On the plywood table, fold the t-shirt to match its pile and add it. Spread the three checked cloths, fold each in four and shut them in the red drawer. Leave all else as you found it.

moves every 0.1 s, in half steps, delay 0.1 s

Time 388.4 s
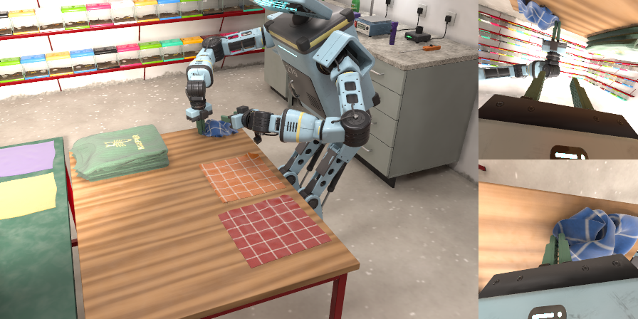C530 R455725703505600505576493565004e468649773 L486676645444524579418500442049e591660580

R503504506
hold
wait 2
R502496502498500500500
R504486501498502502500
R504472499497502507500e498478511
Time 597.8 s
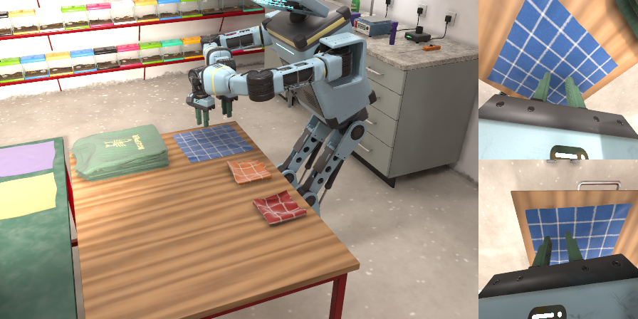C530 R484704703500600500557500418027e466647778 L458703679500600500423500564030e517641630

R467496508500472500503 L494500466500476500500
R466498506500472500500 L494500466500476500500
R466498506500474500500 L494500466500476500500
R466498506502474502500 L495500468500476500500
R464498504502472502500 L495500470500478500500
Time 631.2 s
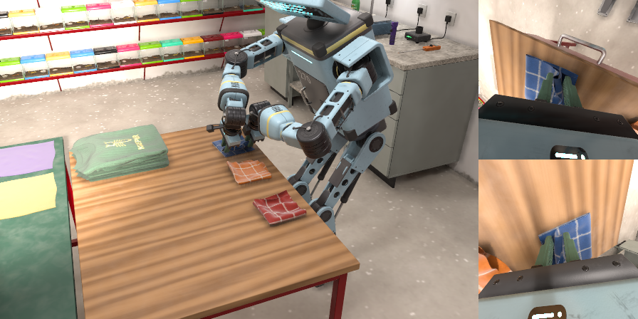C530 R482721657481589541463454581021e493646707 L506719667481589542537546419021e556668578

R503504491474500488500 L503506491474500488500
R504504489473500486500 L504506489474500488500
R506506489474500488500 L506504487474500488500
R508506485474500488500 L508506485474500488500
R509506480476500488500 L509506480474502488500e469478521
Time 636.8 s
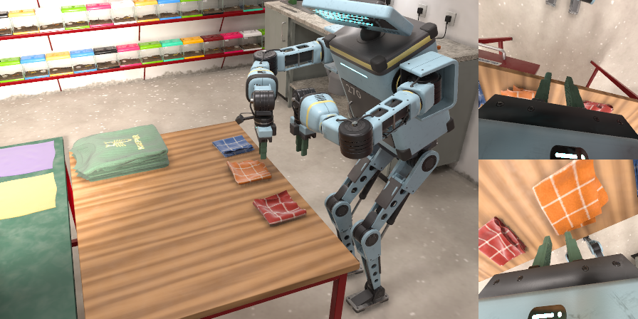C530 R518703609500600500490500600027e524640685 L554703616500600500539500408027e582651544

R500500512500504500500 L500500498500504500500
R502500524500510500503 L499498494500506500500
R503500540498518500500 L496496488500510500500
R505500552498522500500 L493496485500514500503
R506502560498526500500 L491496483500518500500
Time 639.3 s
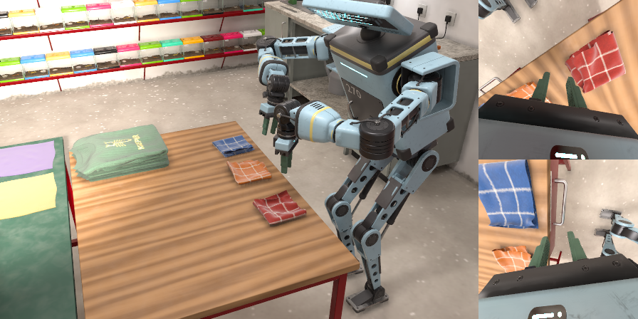C530 R528714674481598491579521557036e533645755 L535701581500600500453500412033e593644531

R511542541492516513500 L470502456500528500503
R508544537490516512500 L472502456500528500500e501490496
R506546534490514512500 L472502456498528500500e500490498
R504544526492514512500 L471502458498528502500e498494500
R501540518492514513500 L471504462500528502500
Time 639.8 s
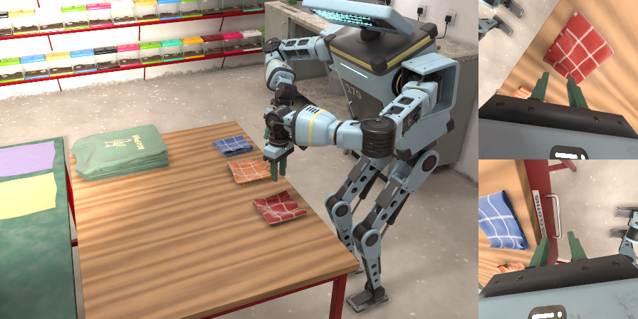C530 R531726683468594487583535543036e541651764 L527701569500600500431500427036e593642530

R496540513491512518500 L474506464500526500500
R493538507489508520500 L476504465500524500500
R492536503488506522500 L476506467500522500500
R494534501488504524500 L476510467500522500500
R494536499488504526500 L477516469498520500500
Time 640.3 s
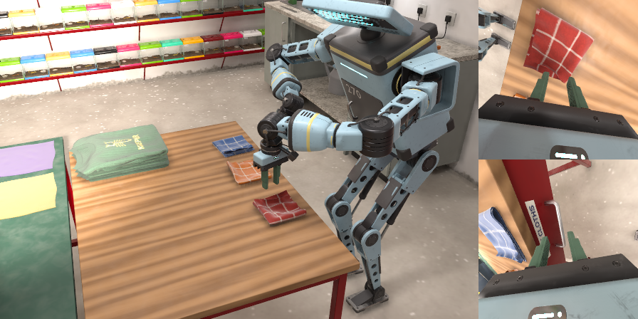C530 R529736685449584481578554532036e546659766 L520703560500600501417501445036e591643532

R492536499488502526500e509532492 L479516471498520500500
R494534499488502524500 L479518473500520500500
R494530499489502522500 L482516475500518500500
R496524501493502517500 L487514480500514500500
R498514498494500513500 L490508488500510502500
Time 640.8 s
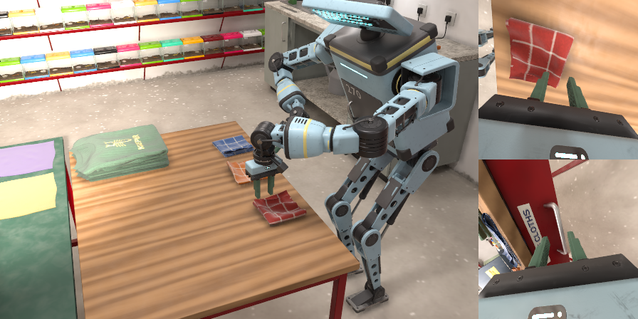C530 R528745685433569475565572524036e549668764 L515707553501600500408501460036e589645534

R500506500 L495504495
R500502500
hold
hold
hold
R493506497
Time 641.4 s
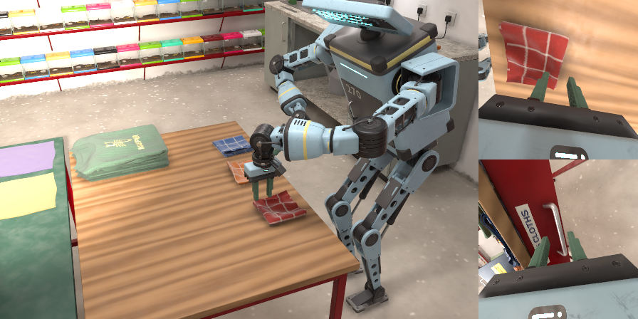C530 R528746685431567474563574524036e549669764 L514708552500600500408500462036e589645534

R487512496500502500497
R481518493
R476522492500500500500
R474524490
R476524490500500500497
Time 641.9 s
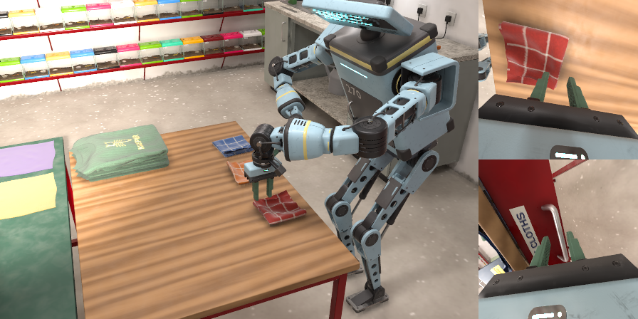C530 R523750684430567474563574523033e548671761 L514708552500600500408500462036e589645534

R476524490
R476524490
R478520491
R485514494
hold
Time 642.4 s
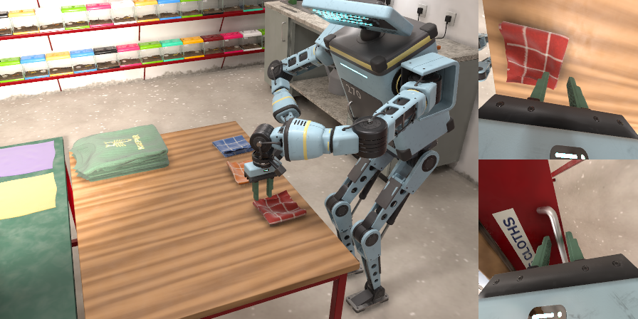C530 R516756681430567474563574523030e546674757 L514708552500600500408500462036e589645534

R498502500
hold
hold
R500500500500500500470
hold
hold
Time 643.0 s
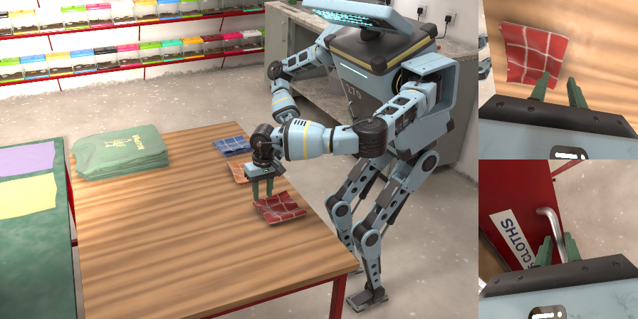C530 R517757681431567475563574523012e547674756 L514708552500600500408500462036e589645534

hold
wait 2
R502496502
R511498504
R522498509e503498506
R533500513e505500507
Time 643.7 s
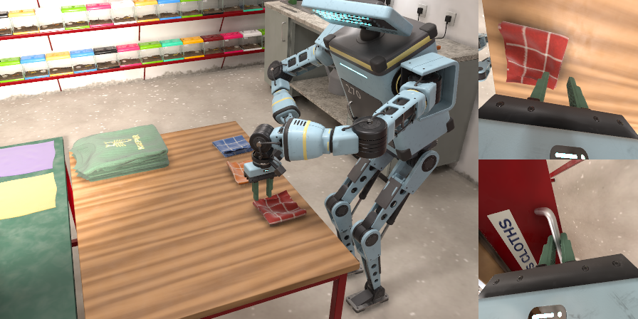C530 R518757682430567474563574524012e547674757 L514708552500600500408500462036e589645534

R537500514e510502511 L500500500
R539500516
R541500515
R541500515
R539502516
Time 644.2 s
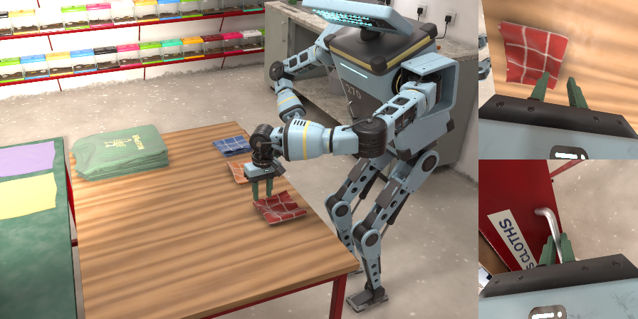C530 R527757685430567474562574524012e549675759 L514708552500600500408500462036e589645535

R539502516
R541502515
R541502515
R541502515
R541502515e509502507
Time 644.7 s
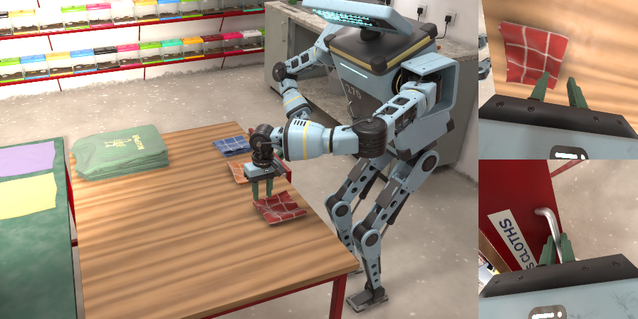C530 R537757688430566474562575524012e554676762 L514708552500600500408500462036e589645535

R541502517e509502507
R539502516e511504506
R539502516
R539502516
R541502515
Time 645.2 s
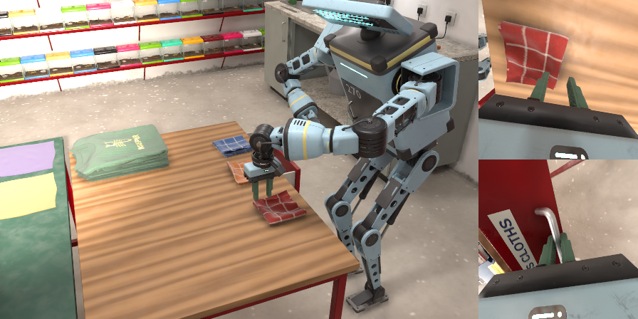C530 R546757692430566474562575523012e557677764 L514708552500600500408500462036e589645535

R541502517
R539504516
R535504514
R528504512
R522504509
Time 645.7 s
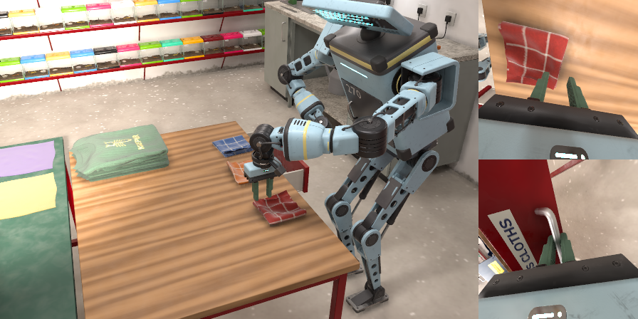C530 R555757695430566474562575523012e560679765 L514708552500600500408500462036e589645535

R513504506
hold
R505504503
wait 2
R511504506
R517504507e500500500
R526504512e502502500
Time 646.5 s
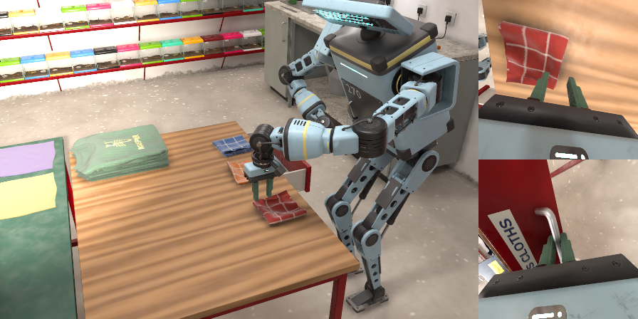C530 R557757696430566474562575523012e561679766 L514708552500600500408500462036e589645535

R531504513
R537504516
R537504516
R539504516
R537504516
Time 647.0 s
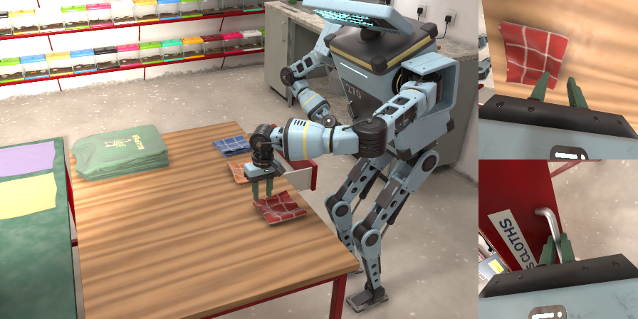C530 R565757699430566474562575523012e564681766 L514708552500600500408500462036e589645535

R537504516
R537504514
R537504516
R535504514e508508501
R528504512
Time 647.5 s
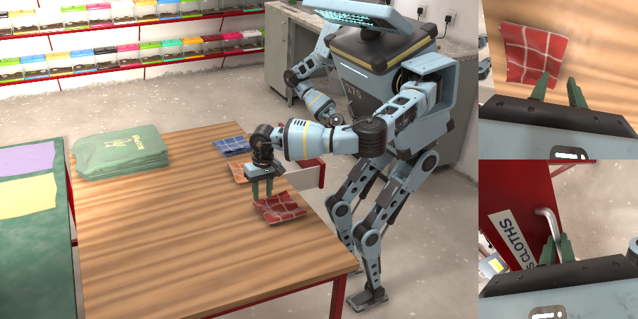C530 R573757701429566474562575523012e567683767 L514708552500600500408500462036e589645535

R520504509
R513504506
hold
hold
hold
R502502502499500496518
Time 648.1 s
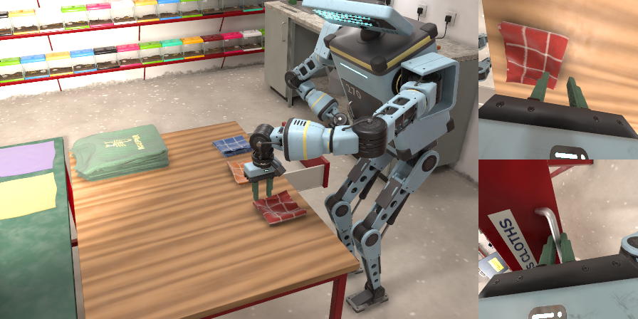C530 R576757703429566474562575523012e568684767 L514708552500600500408500462036e589645535

hold
hold
R498500500
hold
hold
